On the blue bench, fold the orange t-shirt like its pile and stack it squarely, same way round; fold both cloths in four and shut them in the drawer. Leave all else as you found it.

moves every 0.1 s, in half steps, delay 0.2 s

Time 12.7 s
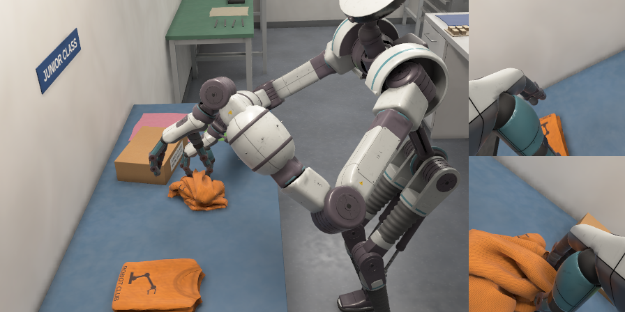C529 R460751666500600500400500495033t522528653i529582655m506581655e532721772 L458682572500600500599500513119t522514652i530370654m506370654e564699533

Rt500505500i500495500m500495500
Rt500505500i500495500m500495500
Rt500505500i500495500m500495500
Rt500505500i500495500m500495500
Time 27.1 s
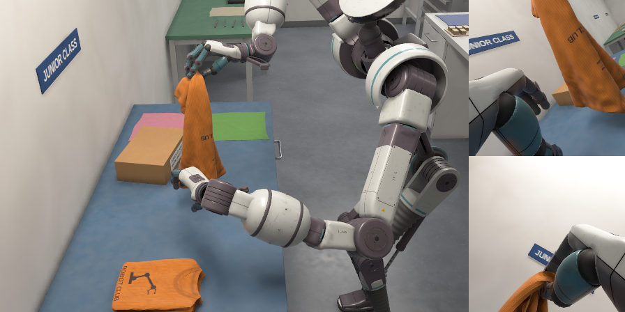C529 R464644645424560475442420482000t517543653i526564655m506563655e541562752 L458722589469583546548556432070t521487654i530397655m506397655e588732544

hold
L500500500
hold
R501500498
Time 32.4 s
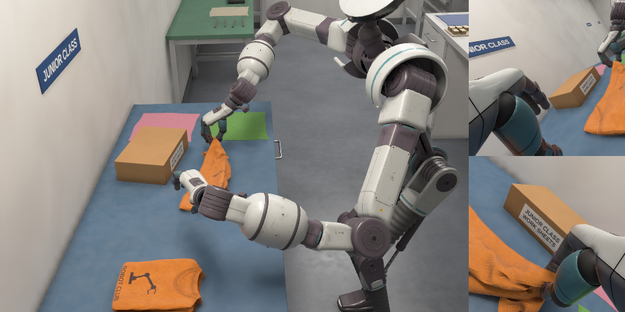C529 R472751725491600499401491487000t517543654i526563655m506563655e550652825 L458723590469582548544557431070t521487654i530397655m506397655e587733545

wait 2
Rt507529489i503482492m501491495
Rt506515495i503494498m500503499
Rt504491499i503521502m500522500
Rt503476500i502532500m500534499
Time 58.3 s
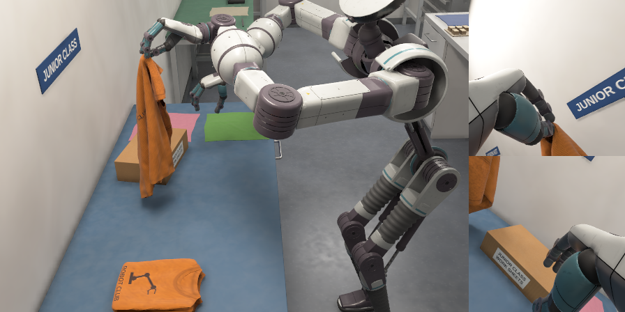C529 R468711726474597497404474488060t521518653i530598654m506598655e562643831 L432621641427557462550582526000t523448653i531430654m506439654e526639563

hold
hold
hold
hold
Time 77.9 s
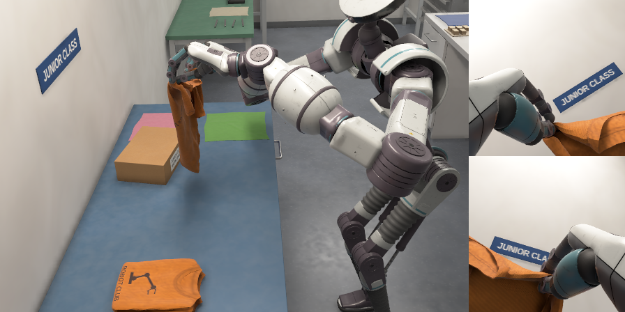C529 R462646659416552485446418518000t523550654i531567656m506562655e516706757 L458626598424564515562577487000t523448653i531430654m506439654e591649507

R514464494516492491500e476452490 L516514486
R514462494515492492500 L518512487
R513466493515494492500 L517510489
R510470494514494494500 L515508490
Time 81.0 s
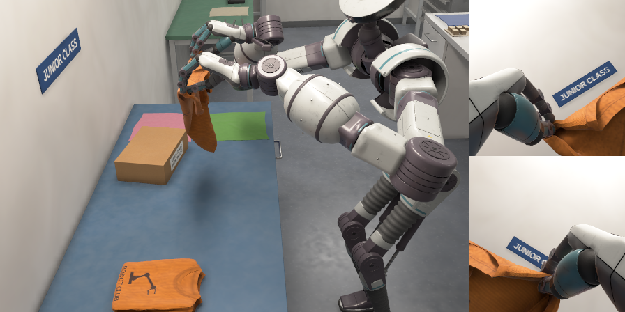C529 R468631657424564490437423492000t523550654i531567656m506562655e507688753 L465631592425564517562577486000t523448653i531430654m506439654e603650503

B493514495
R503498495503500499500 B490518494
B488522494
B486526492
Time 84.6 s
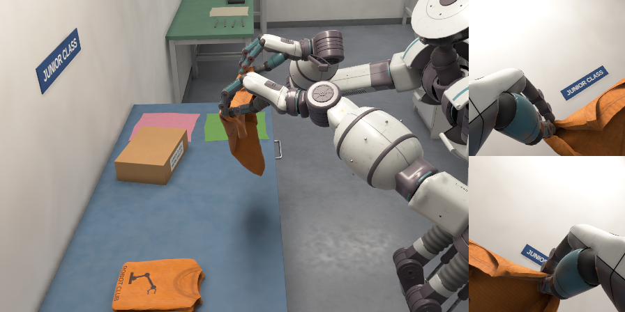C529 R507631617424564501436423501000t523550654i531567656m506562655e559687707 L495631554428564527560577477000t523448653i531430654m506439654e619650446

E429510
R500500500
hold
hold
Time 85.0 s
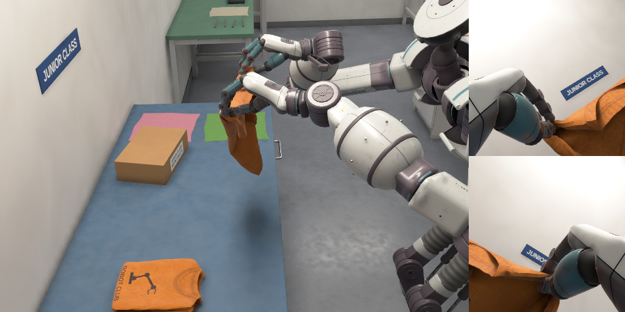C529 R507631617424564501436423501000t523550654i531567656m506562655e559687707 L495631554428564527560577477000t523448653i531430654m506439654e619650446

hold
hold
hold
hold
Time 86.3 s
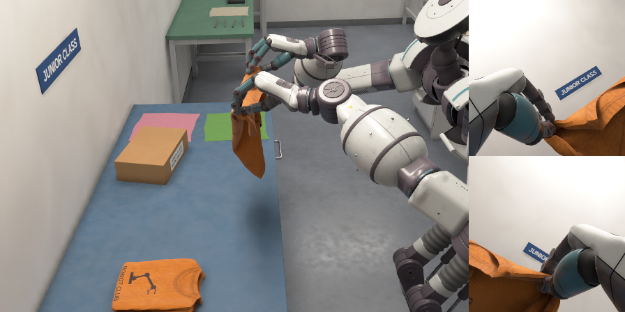C529 R513634625425566497434425497000t523550654i531567656m506562655e566692717 L504634562429566527561576477000t523448653i531430654m506439654e618650446

R522524548500488496500 L538524544496502496500
R522526550500488494500 L538526544496502496500
R518530548500488494500 L536530544498500494500
R516532546500486494500 L532534544498500492500e468500514
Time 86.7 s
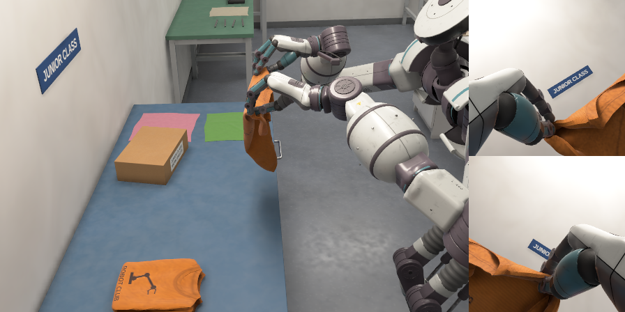C529 R518639635427568491432427491000t523550654i531567656m506562655e576695731 L512639571432568526563573476000t523448653i531430654m506439654e614651448

R510536546502484492500 L526538542498500492500e466502516
R508540546502482492500 L522542538496500494500e468504516
R504548538500484492500 L514550532496500492500e468512518
R500554528500488492500 L504554526496500490500e470516516
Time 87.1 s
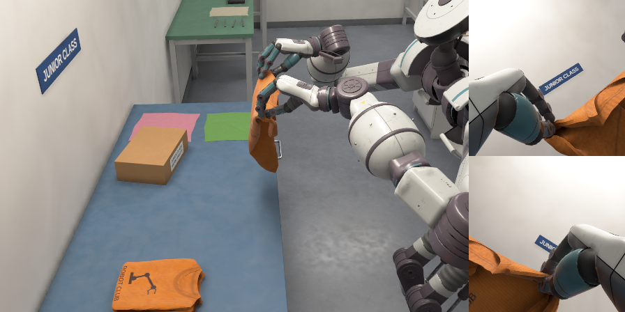C529 R522646644432572485430430483000t523550654i531567656m506562655e592699745 L520646580435571525567570475000t523448653i531430654m506439654e608652451

R486556518502494490500 L490556518496498488500e470518516
R474556510502500490500 L476556510496496490500e472518516
R466554506502504490500 L466554504496496490500e476518514
R462554504502504492500 L462552502498496492500e478518516
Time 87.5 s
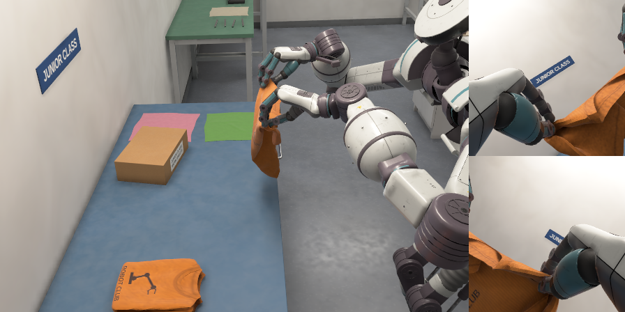C529 R523657651438576480428435477000t523550654i531567656m506562655e607702755 L521657585439576523571565473000t523448653i531430654m506439654e601655454

R458548502502504492500 L460548502498496492500e480518512
R458546500502502494500 L460548502496496494500e480518512
R456546498502502494500 L458546500496498494500e482516514
R456546500502504494500 L456546498498498494500e482516516
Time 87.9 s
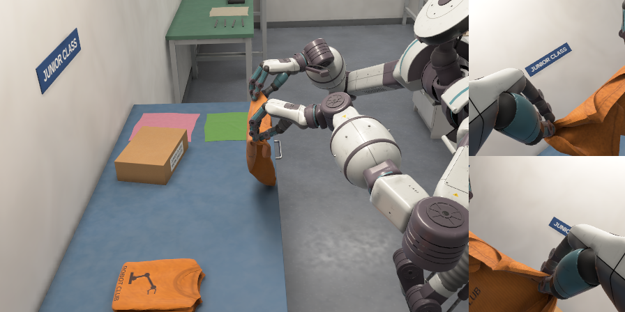C529 R515669652443580482423440478000t523550654i531567656m506562655e608706753 L513669586444580520576560474000t523448653i531430654m506439654e596659458

R454544498502504494500 L454544498498496494500e482516512
R454544496502502494500 L454544498498496494500e482516512
R454540498502502494500 L454542498498498494500e484514514
R454542498502504494500 L454544498498498494500e484514514
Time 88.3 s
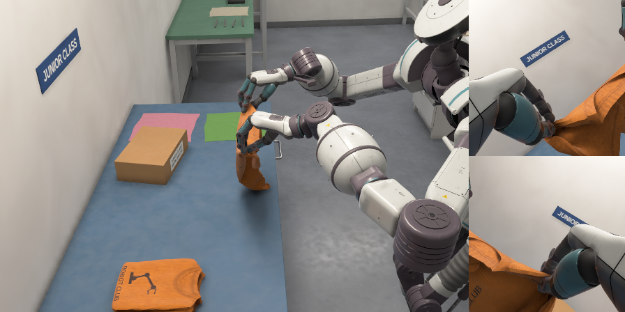C529 R504680651447583485419445479000t523550654i531567656m506562655e605710749 L503680586448583517580555475000t523448653i531430654m506439654e591663462

R454542498502504496500 L454542496498496494500e482512514
R454546496502502494500 L454544494498496494500
R456544496502502494500 L454544496498498494500
R456542496502504494500 L456544498498498494500
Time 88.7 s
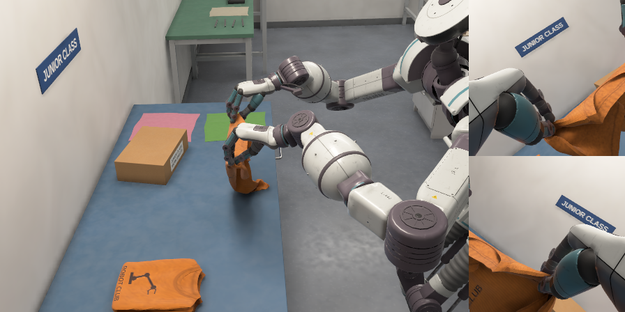C529 R495689651450586487417449480000t523550654i531567656m506562655e602713744 L493689586451586514583551476000t523448653i531430654m506439654e587666465

R456544498502504494500 L456544496498496494500
R456546498502502494500 L458546496498496494500e482512518
R458546498502502494500 L458546496498498494500e482510518
R458546496502502492500 L458546498498498494500e480510520
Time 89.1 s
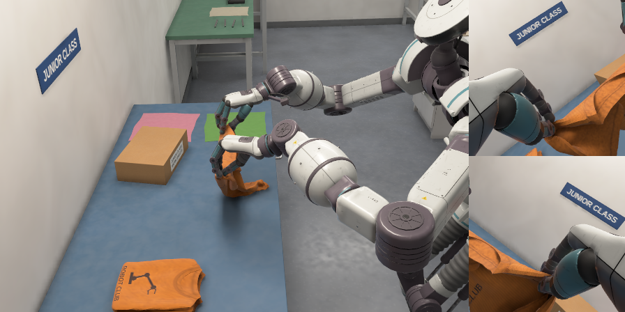C529 R487698650454588489414453481000t523550654i531567656m506562655e599715740 L485697585455588512585547476000t523448653i531430654m506439654e584669468

R456546498502504492500 L456548498498498492500
R456544498502504494500 L456544496498498492500
R456546496502502494500e480502478 L456546496498498492500
R456546496502502492500 L456546496498496494500
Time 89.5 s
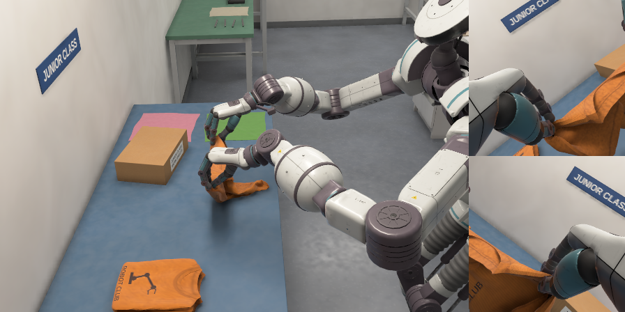C529 R478708650459591491411458482000t523550654i531567656m506562655e596717736 L476708585460591510588542477000t523448653i531430654m506439654e580671473

R456544496502502492500 L456546496498496494500
R456546496502502492500 L456546496498498492500e480508524
R456544496502502494500 L456544496498498492500e478504526
R456544496502504494500 L456544494498498494500e480506526
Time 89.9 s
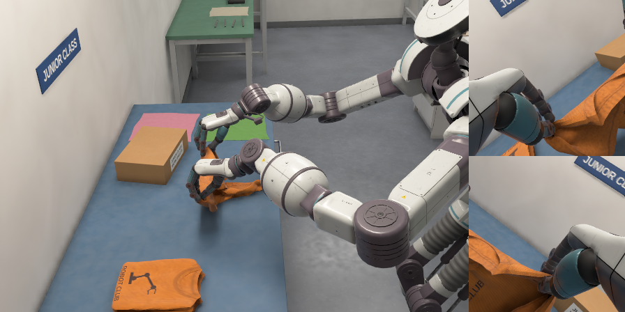C529 R467719649465594493408465483000t523550654i531567656m506562655e590718729 L466719584466594508591535479000t523448653i531430654m506439654e575674480

R456546496502504492500 L456546496498498494500e480510528
R456544496502502492500 L456546494498496492500e478510530
R456544496502502494500 L456546494498498492500e478512532
R456546496502502494500 L454546492498498492500e478510532
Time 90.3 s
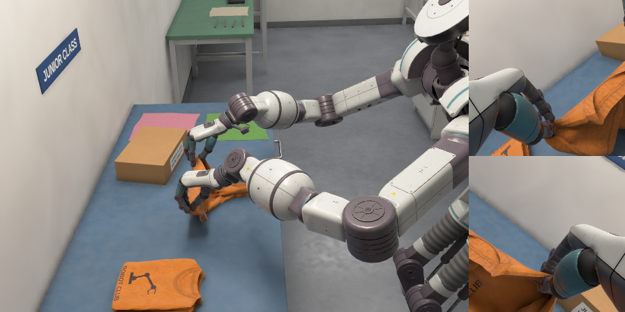C529 R458729648471596495406471484000t523550654i531567656m506562655e585718722 L457729584471596506593530479000t523448653i531430654m506439654e570676486

R454544494502502492500 L454544494498498492500e478508534
R454546494502504490500 L456546494498496492500e476508536
R454542492502504490500 L456544490498496492500e476506538
R456546490502502490500 L454544488498498490500
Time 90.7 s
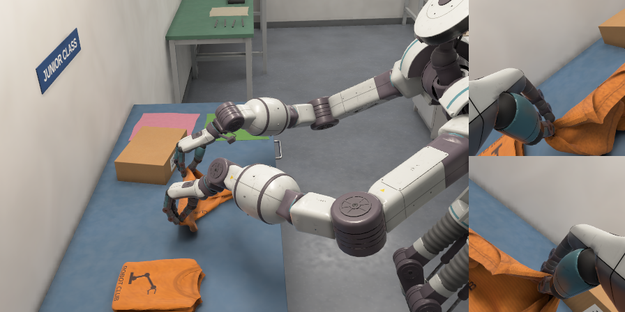C529 R450738647476597496404476485000t523550654i531567656m506562655e581718717 L449737583477597505595524480000t523448653i531430654m506439654e566677492

R454540488502502492500 L454542486498498490500
R458544486502504490500 L456544486498496490500
R460538488502504490500 L460540486498496490500
R466534488502502492500 L466534488498498492500
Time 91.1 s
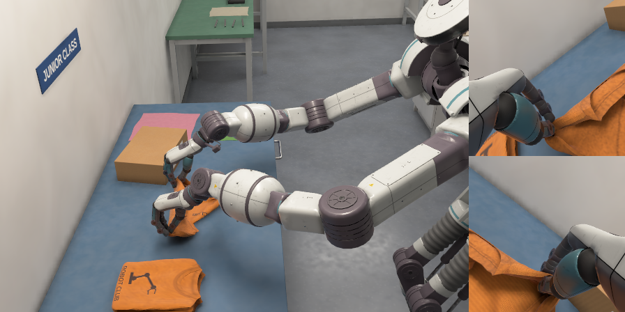C529 R440749645485599498402485487000t523550654i531567656m506562655e572715704 L438748580485599503597515482000t523448653i531430654m506439654e560679503

R474524492502502496500 L474526490498498494500
R482518494500502496500 L482516494
L490506496
hold
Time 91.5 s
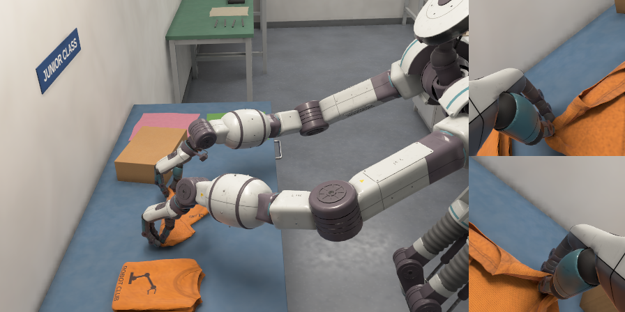C529 R434755643491600499401490488000t523550654i531567656m506562655e568713697 L432755578491600501598509484000t523448653i531430654m506439654e557681509

L500500498500500500500
R500500500
hold
hold
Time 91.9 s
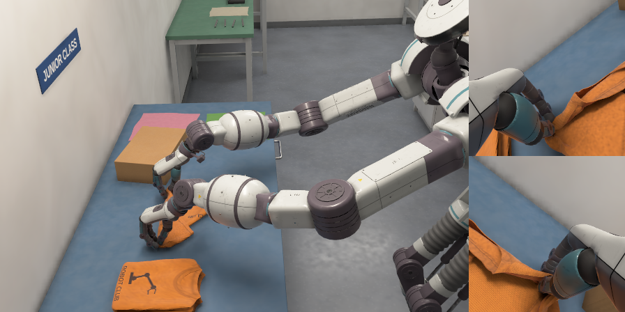C529 R433756643492600498401491489000t523550654i531567656m506562655e567712696 L431756578491600501598509484000t523448653i531430654m506439654e556681511

hold
hold
R500504500
R498508500
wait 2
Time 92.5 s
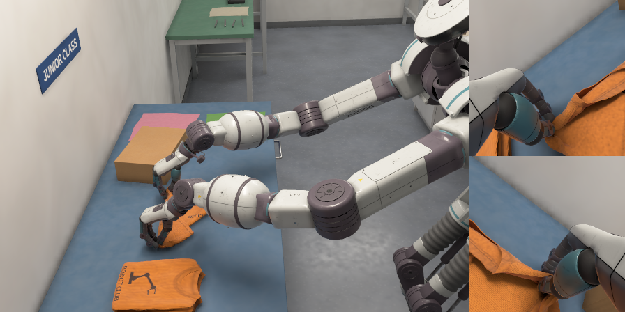C529 R433757643491600498401491489000t523550654i531567656m506562655e567712695 L431756578491600501598509484000t523448653i531430654m506439654e556681511

hold
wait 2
Rm500491496
Rt500517493i498492496m500500498
Rt499493498i499510499m500511499
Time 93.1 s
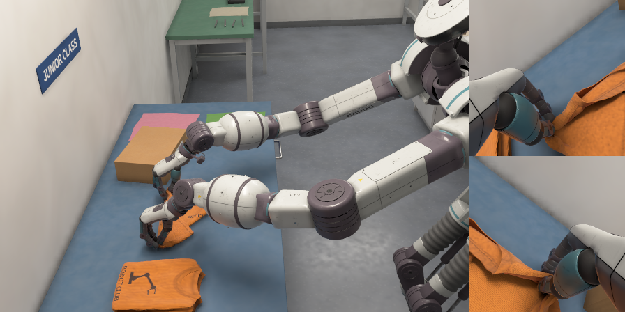C529 R433757643491600498401491489000t523550654i531567656m506562655e567712695 L431756578491600501598509484000t523448653i531430654m506439654e556681511

Rt499481500i499520500m501526502
Rt499473500i499519500m500523501
Rt499474500i499518500m500515500
Rt499481498i500508499m500509499
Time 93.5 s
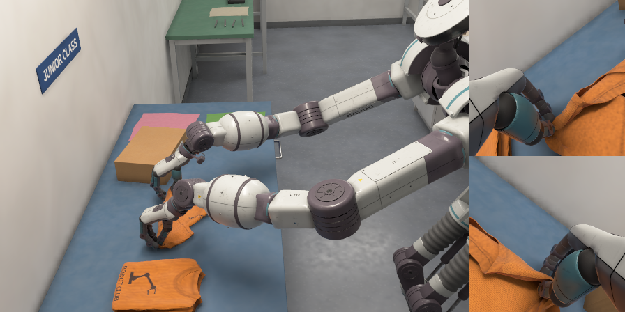C529 R433757643491600498401491489027t522535654i530583655m506583655e567712695 L431756578491600501598509484000t523448653i531430654m506439654e557681511

Rt499487498m500505500
hold
Rt499497500
Rt499500500
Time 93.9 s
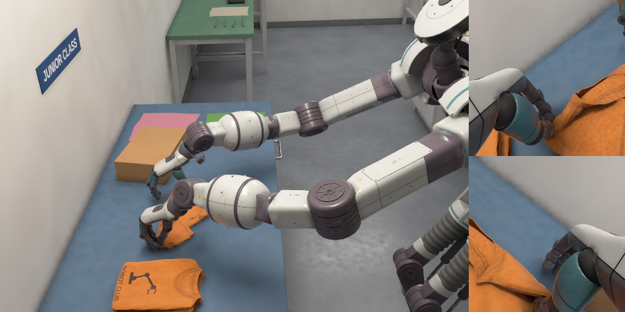C529 R433757643491600498401491489053t521518652i530591654m506591655e567712695 L431756578491600501598509484000t523448653i531430654m506439654e557681511

Rt500503501
Rt500504501
Rt500505501
Rt500505501
Rt499504501
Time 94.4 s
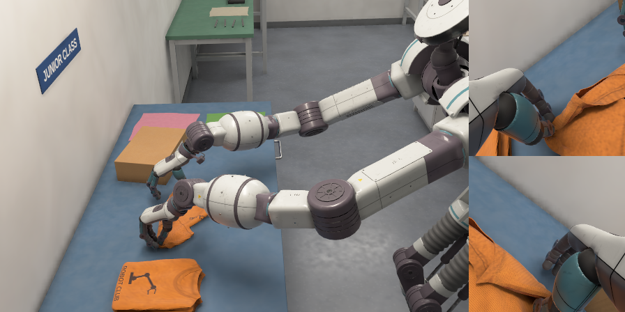C529 R433757643492600499401491489051t521520653i530591654m506591655e567712695 L431756578491600501598509484000t523448653i531430654m506439654e556681511

Rt499503501
R500492500t499502500
R500482500
R498468500
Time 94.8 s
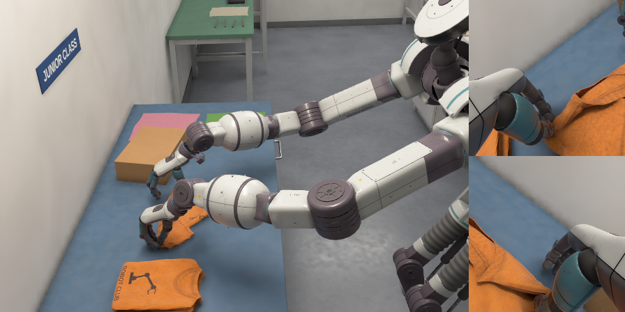C529 R433757643491600498401491489047t521524654i530591654m506591655e567712695 L431756578491600501598509484000t523448653i531430654m506439654e556681511

R498458500
R498452502500504500500t500499500
R500452506500508500500e490480508
R498452512500510500500e490478510
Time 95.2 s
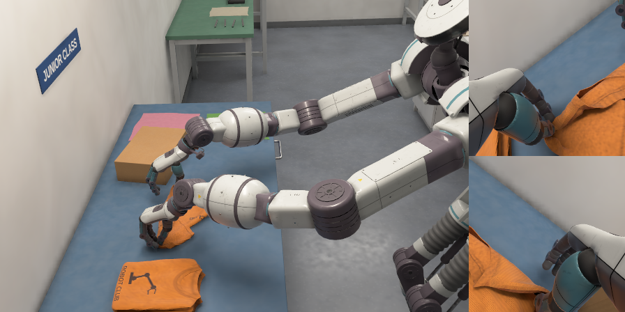C529 R432751643491600499401491489046t521525653i530591654m506591655e566710696 L431756578491600501598509484000t523448653i531430654m506439654e556681511

R496454518502512500500
R498462520500512500500
R498468520500510500500
R498474518500508498500
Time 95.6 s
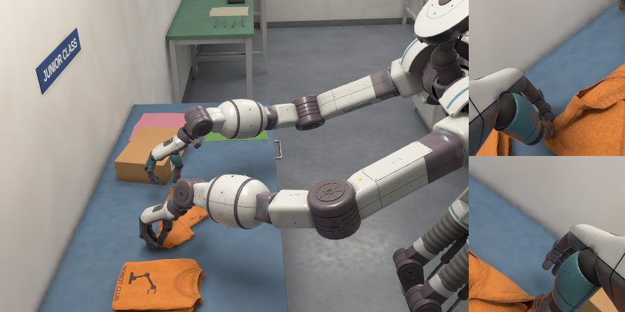C529 R432741645491600499401491496046t521525653i530591654m506591655e564706698 L431756578491600501598509484000t523448653i531430654m506439654e557681511

R498480512500506498500 L500500500
R498490508
hold
R500500500
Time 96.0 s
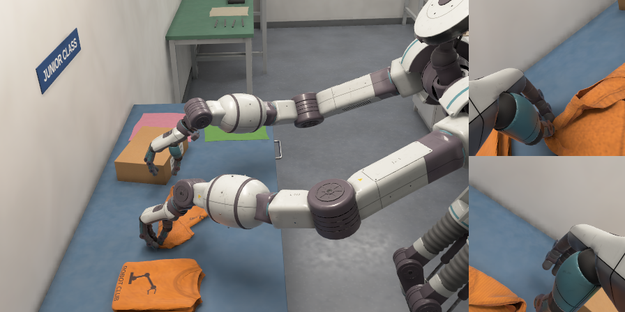C529 R432735649492600500400492502046t521525653i530591654m506591655e563704699 L431756578491600501598509484000t523448653i531430654m506439654e557681511

hold
Rt501501500m500499500
R502500498500496500500t501505500i500496500m500495500
R502500498502490500500
R504502498502482500500t500504500i500496500
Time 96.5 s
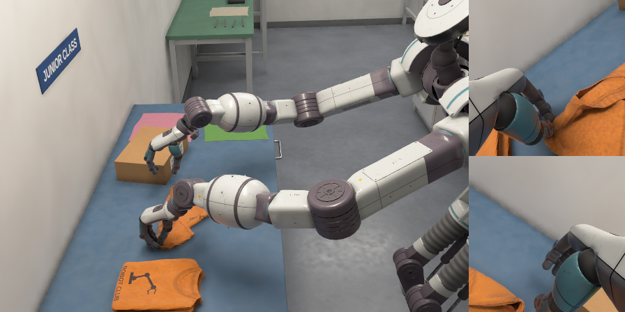C529 R432735649492600500400492502046t521525653i530591654m506591655e563704699 L431756578491600501598509484000t523448653i531430654m506439654e557681511

R506502498500476498500t500504499
R506504498500474496500t499500500i500500501
R504504498500474496500t500502500i500499500m500499500
R504508498500474496500t500499500m500500499
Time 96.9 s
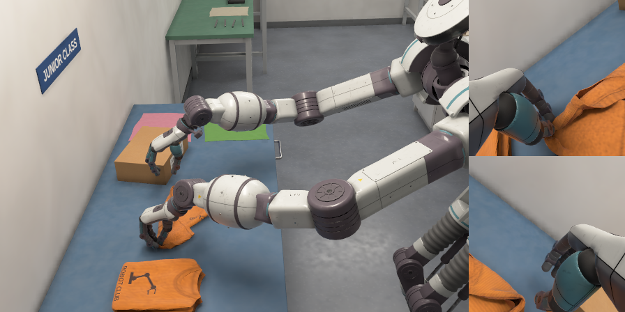C529 R433735648493600500401493486036t522531653i530587655m506586655e564704701 L431756578491600501598509484000t523448653i531430654m506439654e557681511

R504508498500474498500m500501500
R504508498500472498500t500499500m500501500
R504510498500472496500
R502512498500474496500
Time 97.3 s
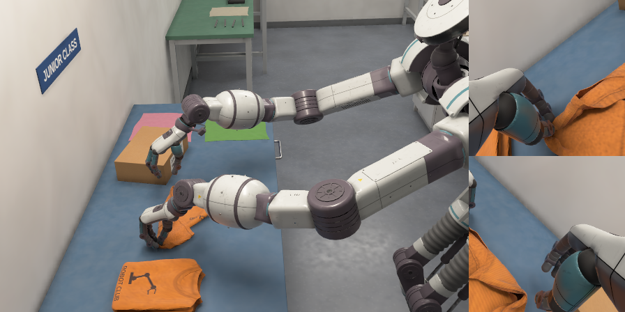C529 R434737648495600499406495466036t521530653i530586654m506587654e564702702 L431756578491600501598509484000t523448653i531430654m506439654e557681511

R502512498500474498500
R502512498500474498500
R502514500502474496500
R500516500502474496500
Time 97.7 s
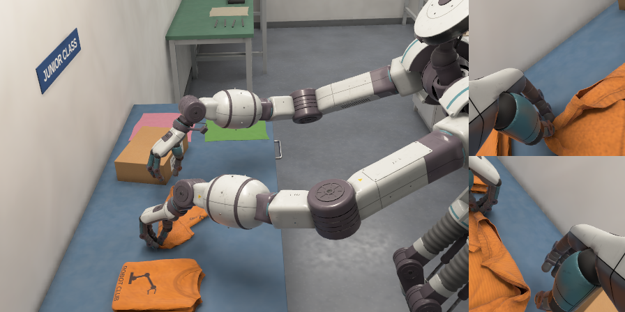C529 R434739647497600499413497451036t521530653i530586654m506587654e563701701 L431756578491600501598509484000t523448653i531430654m506439654e557681511

R500518498500474496500
R500522498500478498500
R500528500500484498500
R500534500
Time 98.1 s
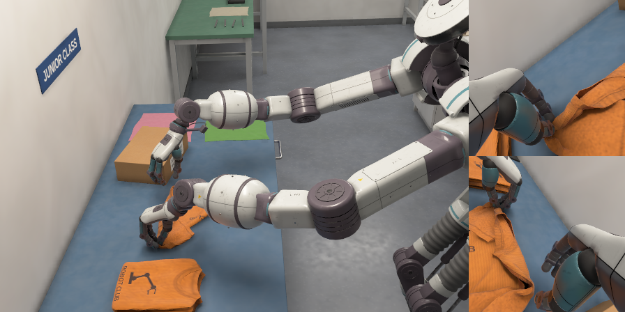C529 R435743647499600500425499434036t521530653i530586654m506587654e560698697 L431756578491600501598509484000t523448653i531430654m506439654e557681511

R500534500500498500500
R500530500e502506500
R500522500
R500512502
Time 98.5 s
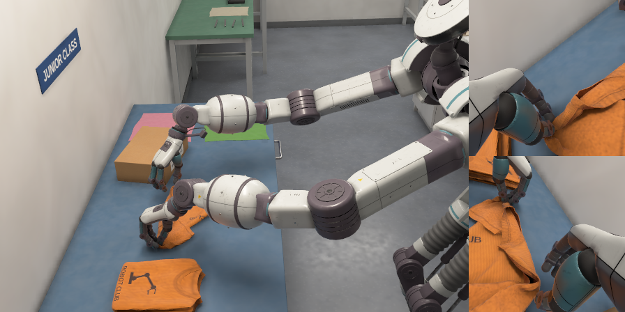C529 R435750647500600500428500431036t521530653i530586654m506587654e560700695 L431756578491600501598509484000t523448653i531430654m506439654e557681511

hold
hold
hold
R500500500t500501500m500499500
Rt500504500i500496500m500496500
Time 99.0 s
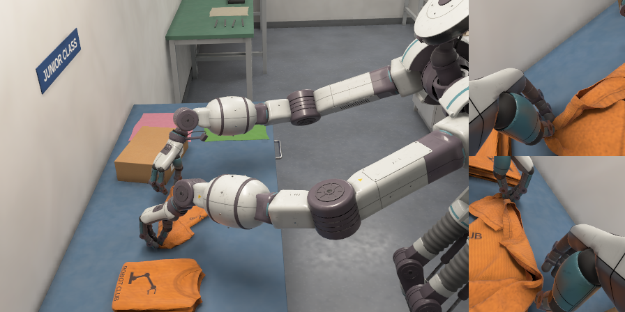C529 R435752647500600500427500431036t521530653i530586654m506587654e560700695 L431756578491600501598509484000t523448653i531430654m506439654e557681511

Rt500505500m500495500
Ri500496500m500495500
Rt500504500i500496500m500495500
Rt500503500i500496500m500495500
Rt500503500i500496500m500495500
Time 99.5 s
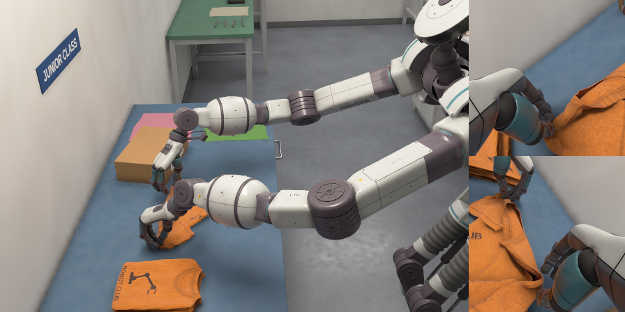C529 R435752647500600500427500431027t522534653i530582654m506581654e560700695 L431756578491600501598509484000t523448653i531430654m506439654e557681511

Rt500504500i500495500m500495500
Rt500504500i500496500m500495500
Rt500504500i500495500m500495500
Rt500504500i500495500m500495500
